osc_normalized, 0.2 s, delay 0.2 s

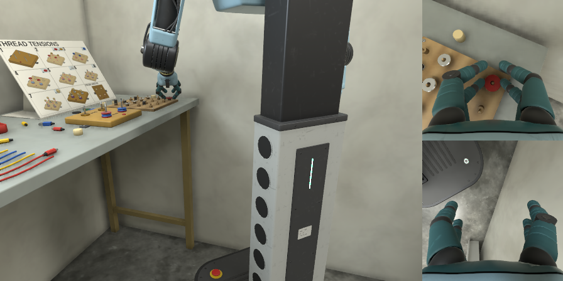R 134 -261 527, 22 -1 -98, 88 -42 20, 112, tips 19 -66 131, 19 66 131, -19 66 131, -19 -66 131. L 578 134 877, 61 -21 -77, -33 -95 0, 17, tips 19 18 130, 19 -16 129, -19 -21 131, -19 21 131. Base. Camera -653 503 1076, 86 -40 -31, -42 -91 -1

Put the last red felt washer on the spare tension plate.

[0.000, 0.000, 0.000, 0.000, 0.000, 0.000, -1.00, 0.000, 0.000, 0.000, 0.000, 0.000, 0.000, 0.000, 0.000, 0.000, 0.000, 0.000, 0.000, -0.043, 0.046, 0.151, 0.000, 0.000, 0.000, 0.55, 0.000, 0.000, 0.000, 0.000, 0.000, 0.000, 0.000, 0.000, 0.000, 0.000, -0.006, 0.000, 0.000, 0.000, 0.000]
